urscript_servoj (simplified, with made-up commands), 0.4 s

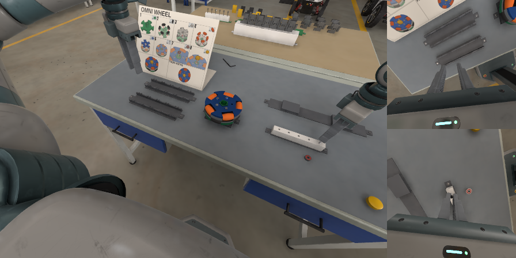R joints 95 43 -96 104 -87 87 0, 600 -234 67, 0 0 -100, -87 50 0, 8. L joints 113 73 -99 108 101 -100 17, 510 475 184, 0 0 -100, -30 -95 0, 35. Torso joints 604. Base. Camera 122 34 521, 54 27 -80, 45 -89 0
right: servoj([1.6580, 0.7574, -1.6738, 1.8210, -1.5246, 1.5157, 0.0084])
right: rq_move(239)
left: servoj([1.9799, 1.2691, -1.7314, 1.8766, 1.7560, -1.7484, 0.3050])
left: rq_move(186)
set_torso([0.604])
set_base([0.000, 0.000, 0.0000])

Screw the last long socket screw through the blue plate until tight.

right: servoj([1.7202, 0.7243, -1.6231, 1.8088, -1.4580, 1.5897, -0.2038])
right: rq_move(255)
left: servoj([1.9796, 1.2693, -1.7315, 1.8759, 1.7559, -1.7481, 0.3042])
set_base([0.000, 0.000, -0.0003])
